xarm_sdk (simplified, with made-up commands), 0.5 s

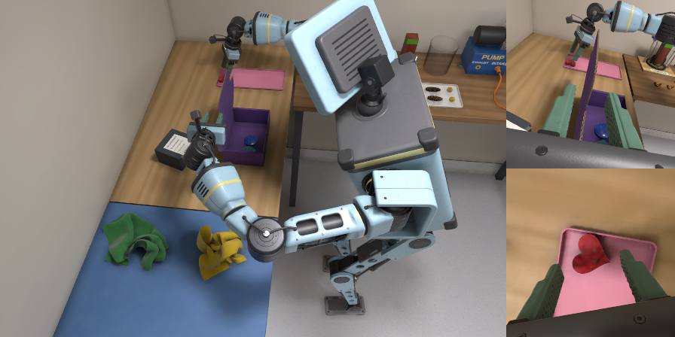R 591 -593 60, 29 9 -95, 31 -95 1, 64. L 561 -80 283, -6 -96 -26, -100 7 -1, 34. Base. Camera 351 835 1207, 6 -61 -79, -100 -6 -3
right.set_servo_cartesian([591.5, -593.0, 60.1, 179.5, -17.7, 18.2])
right.set_gripper_position(497)
left.set_servo_cartesian([560.8, -80.3, 282.7, -178.6, -74.9, -95.2])
left.set_gripper_position(263)
base.move(0.0, 0.0, 0.0)

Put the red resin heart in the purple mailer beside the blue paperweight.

right.set_servo_cartesian([592.1, -593.1, 47.8, 179.4, -17.6, -2.2])
left.set_servo_cartesian([560.9, -80.0, 282.8, -178.6, -74.9, -95.2])
base.move(0.0, 0.1, 0.0)
